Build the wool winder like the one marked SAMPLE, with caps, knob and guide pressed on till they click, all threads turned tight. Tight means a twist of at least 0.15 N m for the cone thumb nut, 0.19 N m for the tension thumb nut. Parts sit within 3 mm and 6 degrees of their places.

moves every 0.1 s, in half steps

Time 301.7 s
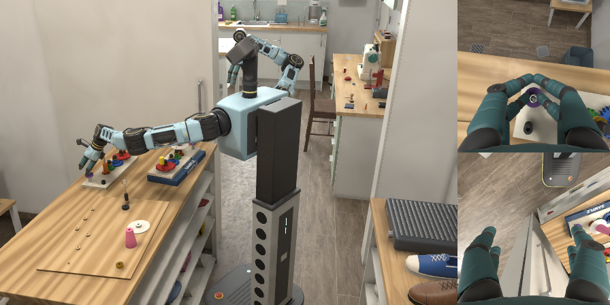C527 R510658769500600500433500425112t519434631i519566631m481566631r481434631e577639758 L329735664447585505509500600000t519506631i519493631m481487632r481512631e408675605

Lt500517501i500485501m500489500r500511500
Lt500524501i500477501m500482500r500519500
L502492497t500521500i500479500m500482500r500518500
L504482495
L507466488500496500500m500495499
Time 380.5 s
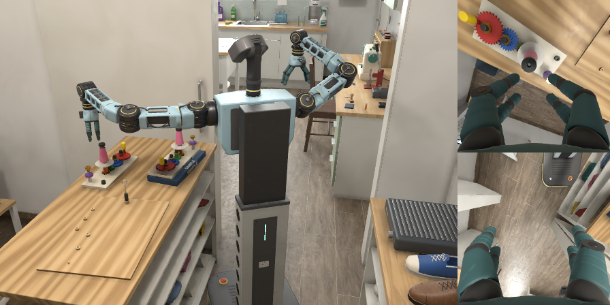C527 R582658757500600500403500476112t519434631i519566631m481566631r481434631e631639710 L339701681500600500528500404042t519529631i519471632m481471631r481529631e396661632

L504514501500494500500i500501500m500501500r500499500
L506528505500488500500
L507536508500484500500
L507542508500482500500
L507544508502484501500
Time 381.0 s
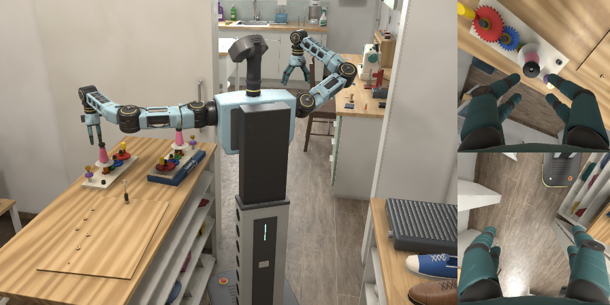C527 R582658757500600500403500476112t519434631i519566631m481566631r481434631e631639710 L340706682500600500535499406041t519529631i519472632m481472631r481528631e396662631

L505538504
L504530501
L504518498500498500500
hold
hold
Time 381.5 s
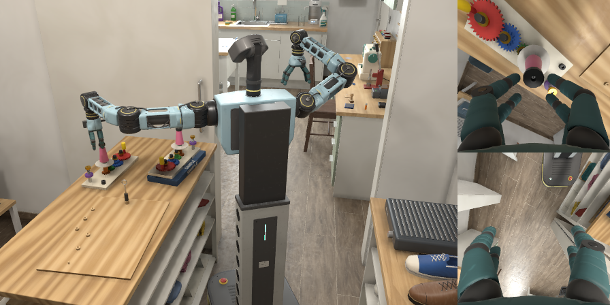C527 R582658757500600500403500476112t519434631i519566631m481566631r481434631e631639710 L341713683500600500541500409041t519529631i519472632m481472631r481528631e397662631

hold
hold
L501496498t500490500i500506500m500510500r500495500
L501496498502500501500
Lt500495500i500506500m500505500r500495500
L501498498502498501500i500506500m500504500r500495500
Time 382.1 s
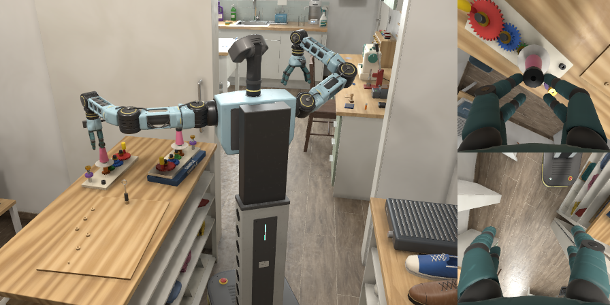C527 R582658757500600500403500476112t519434631i519566631m481566631r481434631e631639710 L341713683500600500541500409029t519522631i519477632m481479631r481524631e397662630

Li500501500r500495500
L500498500500508500500t500497499i500504498m500503499r500497499
L501498506500550500500t500490497i500512496m500511496r500490497
L499498514500596500500t500485495i500520493m500518493r500484494
L501498518500630500500t500485495i500522492m500518493r500482493
